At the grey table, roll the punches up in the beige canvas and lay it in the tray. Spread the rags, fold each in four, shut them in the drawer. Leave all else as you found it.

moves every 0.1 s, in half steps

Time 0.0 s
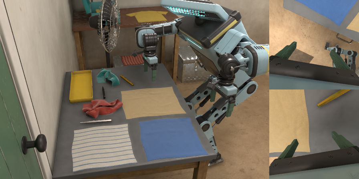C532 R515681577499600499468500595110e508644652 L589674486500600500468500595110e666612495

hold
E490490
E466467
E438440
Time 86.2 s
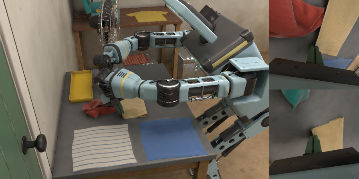C532 R471694556534594506593466515002e505639609 L479696510534594506593466516002e528641470

hold
hold
R500500500500500500514 L500500500498502500514
L502500500
R500502502 L502500500
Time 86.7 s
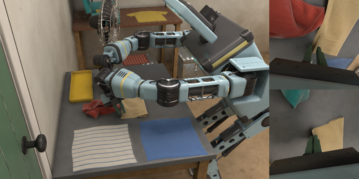C532 R471694556534594506593466515002e505640609 L479696510534594505593466515016e528641471

hold
R500500500
hold
hold
hold
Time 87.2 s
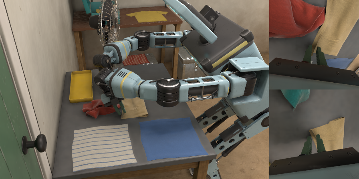C532 R471695556534594506593466515016e505640609 L479696509534594505593466515016e528641470

R496486499500498502500 L494486499
R492472499499498504504 L490472498500500502504
R492466499 L492466499499500504500
R494470499498500502504 L496470499499500504505
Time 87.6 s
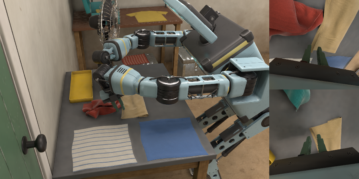C532 R470689556532595506593468516022e505637608 L477690509532595505593468515022e528639471

R496476499498500502500 L498476500
R500480500499500504512 L498480500501498504513
R508484501498500512500 L506484499498498510500
R516486503497500518512 L516486499497500518512
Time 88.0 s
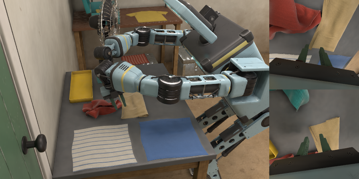C532 R470685556526597504595474517041e506634612 L478686509526596504595473516042e529636468

R529488507497500520500 L530488503497502520500
R545488510497500520513e507474566 L544488505497500520512e527478436
R559490514497500520500e513472571 L558490506497500520500
R568492515497500520512 L570492506497500520513
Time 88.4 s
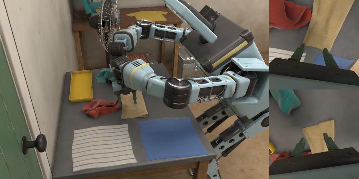C532 R481682559510599502598490517066e507629626 L489684510511599502598489517066e534632454

R576494517497500518500 L578496507497500520500
R576496517497500518500 L578496507497500518500
R549498512 L550498504498500510500
R517500505500500502500 L518500503
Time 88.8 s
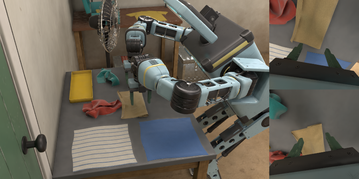C532 R494682562499600500599501517072e510626637 L502683511499600500599501517072e540630444

hold
hold
R502518500 L504520499e500502500
R504536501 L508538499500502500497
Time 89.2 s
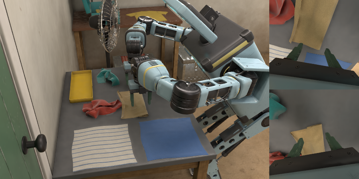C532 R494684562500600500599500517072e510626637 L503686511500600500599500517072e540630444

R504542501 L509542497
R504538501500500500503 L506538499
R504530501 L506532499
R502526500 L504526499
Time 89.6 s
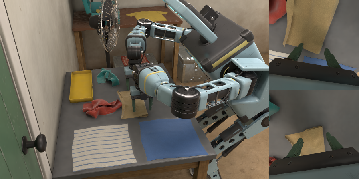C532 R495692562500600500599500517075e509631637 L504694511500600500599500516069e540635443

R500522500 L502520500
R500518500 L500518500
R500514500 L500514500
R500512500 L500512500
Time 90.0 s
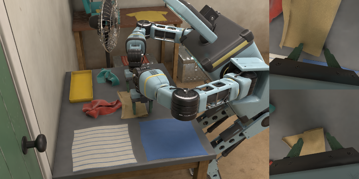C532 R495696562500600500599500517075e509633637 L504697511500600500599500516069e540637443

R500508500 L500508500
R500506500 L500506500
hold
hold
R500500500
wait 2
R500502500 L500502500
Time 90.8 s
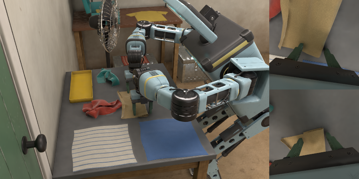C532 R495697562500600500599500517075e509634637 L504698511500600500599500516069e540638443

R500502500500500500493 L500504500500500500493
R500502500
hold
hold
